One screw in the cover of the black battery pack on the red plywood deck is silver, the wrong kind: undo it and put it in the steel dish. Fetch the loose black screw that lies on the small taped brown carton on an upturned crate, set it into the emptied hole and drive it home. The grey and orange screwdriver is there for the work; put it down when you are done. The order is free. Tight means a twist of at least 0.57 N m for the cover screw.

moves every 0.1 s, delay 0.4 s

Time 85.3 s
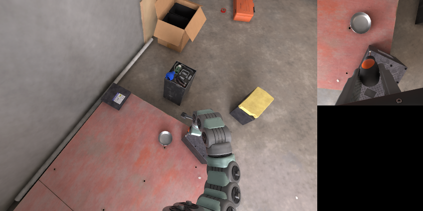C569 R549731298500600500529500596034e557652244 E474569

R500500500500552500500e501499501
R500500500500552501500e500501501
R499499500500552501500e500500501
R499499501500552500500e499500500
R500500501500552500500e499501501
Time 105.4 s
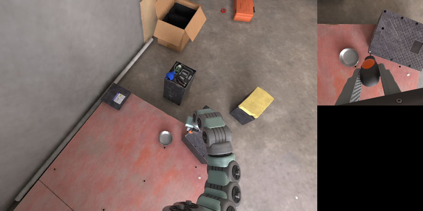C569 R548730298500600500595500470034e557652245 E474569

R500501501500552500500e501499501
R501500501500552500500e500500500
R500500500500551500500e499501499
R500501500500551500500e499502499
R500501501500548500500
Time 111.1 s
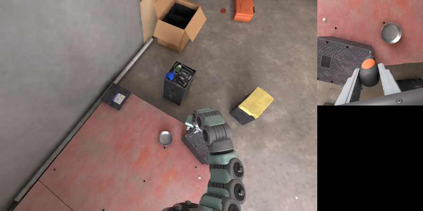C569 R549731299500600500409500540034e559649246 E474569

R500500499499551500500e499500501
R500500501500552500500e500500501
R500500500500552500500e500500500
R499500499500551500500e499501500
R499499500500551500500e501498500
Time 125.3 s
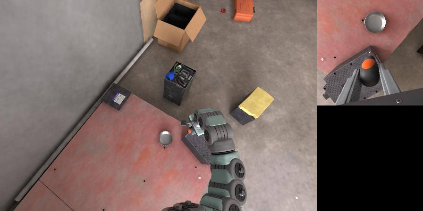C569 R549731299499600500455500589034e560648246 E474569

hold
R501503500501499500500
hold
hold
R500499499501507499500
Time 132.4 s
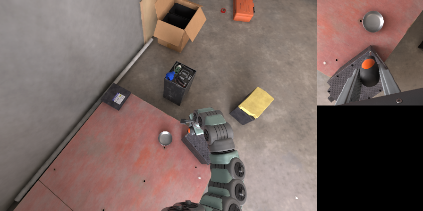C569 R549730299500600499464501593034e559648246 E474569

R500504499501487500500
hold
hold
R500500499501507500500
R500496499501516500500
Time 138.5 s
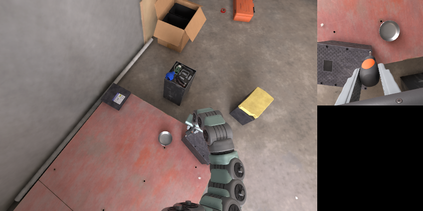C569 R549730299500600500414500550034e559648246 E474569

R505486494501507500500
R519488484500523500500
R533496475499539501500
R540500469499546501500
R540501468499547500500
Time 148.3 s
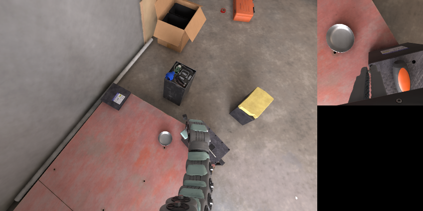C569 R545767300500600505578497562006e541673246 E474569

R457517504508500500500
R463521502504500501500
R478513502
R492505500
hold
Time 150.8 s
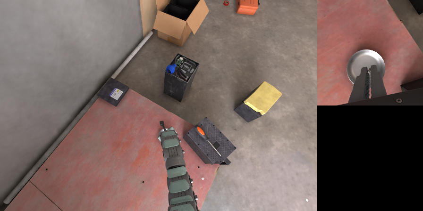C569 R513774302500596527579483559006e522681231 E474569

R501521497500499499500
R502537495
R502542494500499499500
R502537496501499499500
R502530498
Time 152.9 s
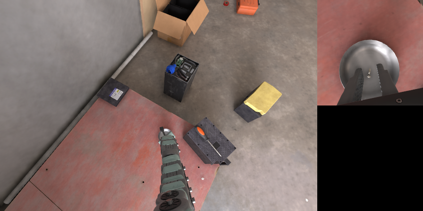C569 R514800300501596528577482561033e516687243 E474569

R500477500
R501465499e517493476
R501457498e520490477
R500451501
R499446501
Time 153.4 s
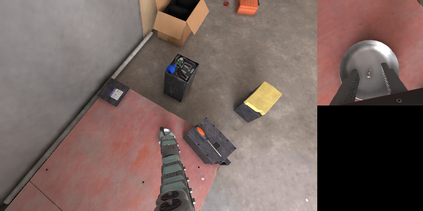C569 R514798300501596528577482561046e516687241 E474569

R498444502
R495444506
R493446512
R489448518499501501500
R485449523
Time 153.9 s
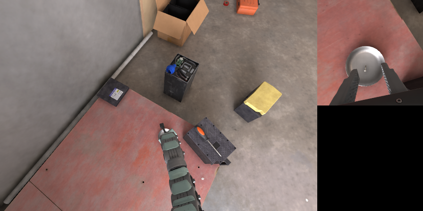C569 R514773300501596528577481561046e525681229 E474569

R482450527499501501500
R481453528499501501500
R480453530499501502500
R479455531499502502500
R477456532499503503500
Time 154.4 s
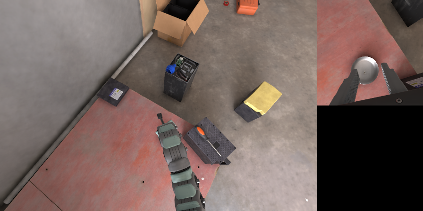C569 R509744307500596529578482560046e526672233 E474569

R474458535499504505500
R471463537499506507500
R468468540499508508500
R465472541500510510500
R472480532500508509500
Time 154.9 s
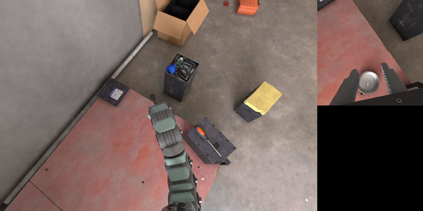C569 R498719322498596528581485557046e518663252 E474569

R486489515
hold
hold
R500501500501500501500
hold
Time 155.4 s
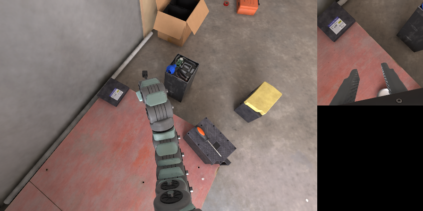C569 R482703342487595528589499546046e506653273 E474569

hold
hold
B500500501
B501505509
R500500500 B502515523
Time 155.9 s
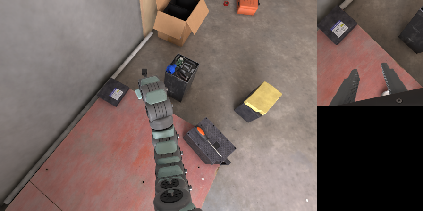C569 R481703343486595529589500545046e506653273 E474569

B502526539
B503535552
B503541561
B503544565
B503544565
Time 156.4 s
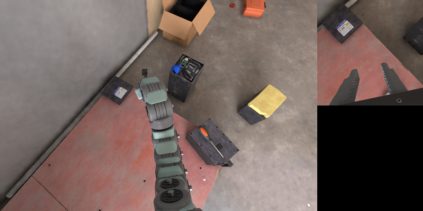C569 R481703343486595529589500545046e508653274 E474569

B503540561
B503534553
B503527541
B502517526
B501507511
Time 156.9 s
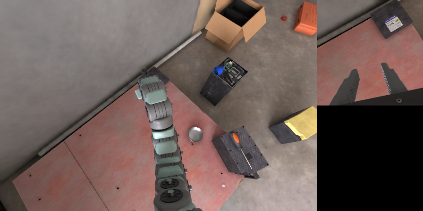C569 R481703343486595529589500545046e510653274 E474569

B503505510
B507512522
B512522538
B516530552
B519536561
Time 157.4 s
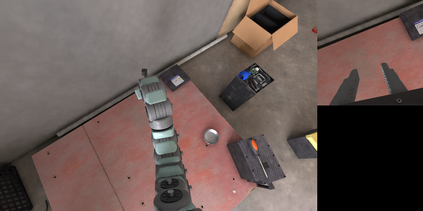C569 R481703343486595529589499545046e506653273 E474569

B520539566
B520539566
B518536563
B516531555
B513525543
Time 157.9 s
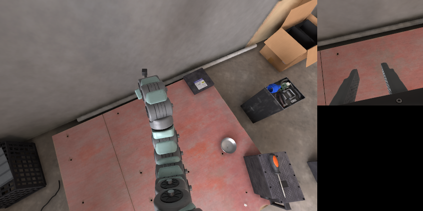C569 R481703343486595529589500545046e511653273 E474569

B509517529
B504507513
B504503508
B510507519
B519514535
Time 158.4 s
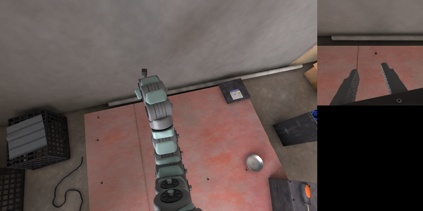C569 R481703343486595529589500545046e508653273 E474569

B527521549
B532526560
B534528566
B535529566
B533527563
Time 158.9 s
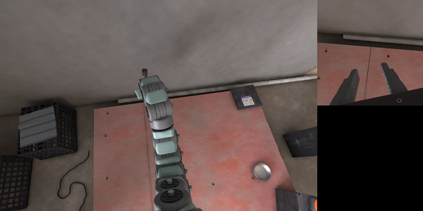C569 R481703343486595529589500545046e506653273 E474569

B529524556
B523519545
B516512530
B508505514
B505502508
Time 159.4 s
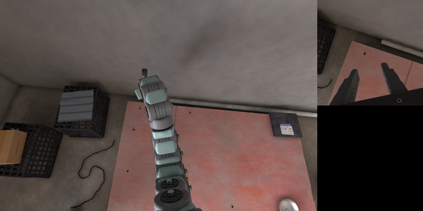C569 R481703343486595529589500545046e510653272 E474569

B511503517
B522506534
B532509549
B539511559
B543513564
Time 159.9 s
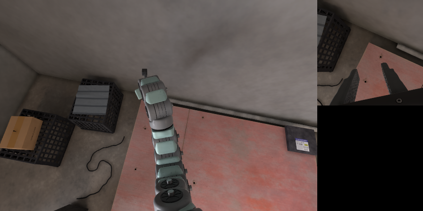C569 R482703343486595529589499545046e506653273 E474569

B543513566
B541512563
B536511556
B529508545
B520505530
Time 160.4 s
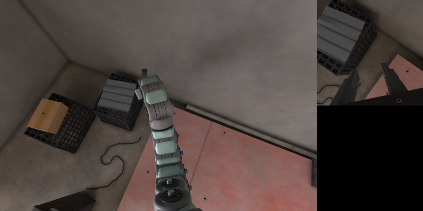C569 R481703343486595529589500545046e510653272 E474569

B509503514
B505500509
B511498518
B522496533
B532496548
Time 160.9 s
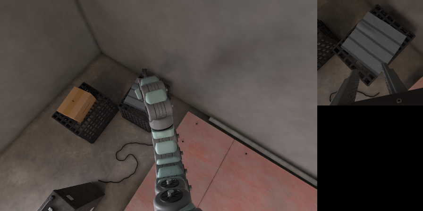C569 R481703343486595529589500545046e507653273 E474569

B539496559
B543495565
B544495567
B543495564
B538496557
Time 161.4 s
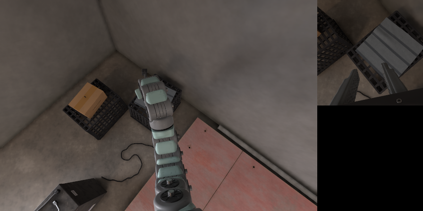C569 R481703343486595529589500545046e509653271 E474569

B530497546
B520497532
B510498516
hold
hold
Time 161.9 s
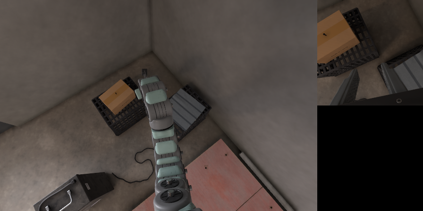C569 R481703343486595529589500545046e508653272 E474569

hold
hold
hold
hold
R497501501501500501522
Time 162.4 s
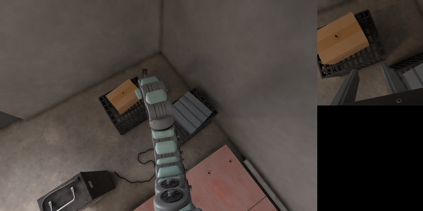C569 R481703343486595529589500545046e506653273 E474569

R481508510506500503500
R463517518512501506500
R452520522515501507500
R452519522516501507500
R456519521515501507500
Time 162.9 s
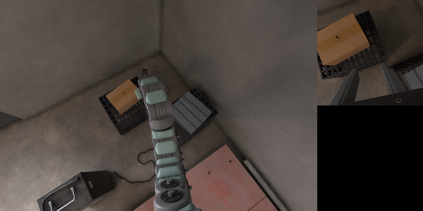C569 R480703344485594531589500545046e506653273 E474569

R460519519514501506500
R464520516510501504500
R466520514507500503500
R469521513504500502500
R474520511
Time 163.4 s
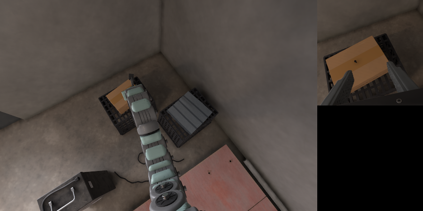C569 R456714355475582551590500543068e495662267 E474569

R484511506
R495504501
hold
hold
R498507504
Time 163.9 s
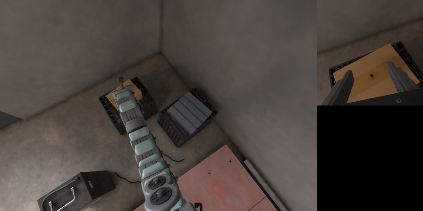C569 R441724362473577558590500543068e484664269 E474569

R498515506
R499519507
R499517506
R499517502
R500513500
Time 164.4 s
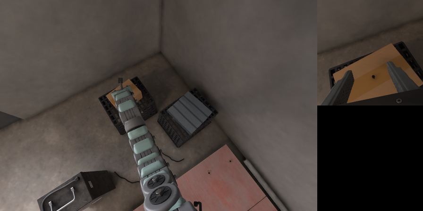C569 R439728363473577558590500543068e483665270 E474569

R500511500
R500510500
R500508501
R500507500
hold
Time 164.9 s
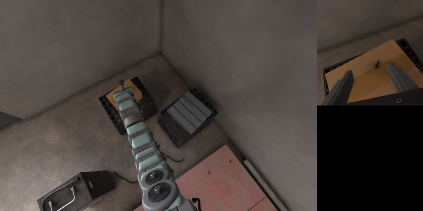C569 R439736365473577558590500543068e482665274 E474569

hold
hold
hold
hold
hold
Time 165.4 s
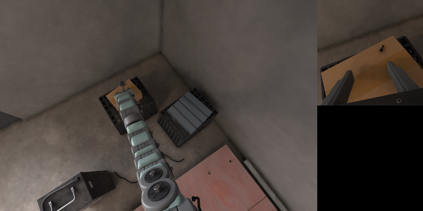C569 R439739366473577558590500543068e481665275 E474569

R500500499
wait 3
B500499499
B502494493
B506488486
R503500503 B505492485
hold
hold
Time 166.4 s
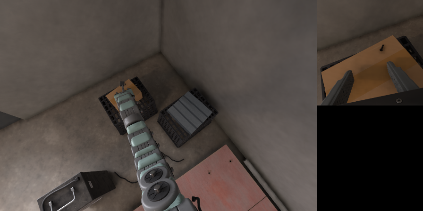C569 R438739365473577558590500543068e481665275 E474569

hold
hold
hold
hold
hold
